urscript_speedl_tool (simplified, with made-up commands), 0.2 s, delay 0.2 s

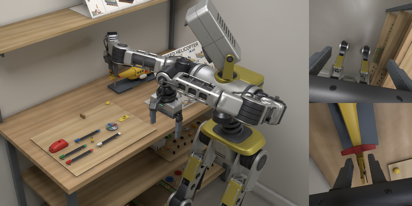R -204 1089 2002, -1 100 0, 66 1 -76, 30. L 54 878 1215, 0 100 0, -71 0 70, 110. Base. Camera 1200, 1 54 84, 100 -2 0

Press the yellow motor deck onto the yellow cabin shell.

right: speedl(in_tool([-0.009, 0.015, -0.119, 0.00, 0.00, 0.00]), a=5)
right: rq_move(185)
left: speedl(in_tool([0.000, 0.000, 0.000, 0.00, 0.00, 0.00]), a=5)
left: rq_move(0)
set_base([0.000, 0.000, 0.00])
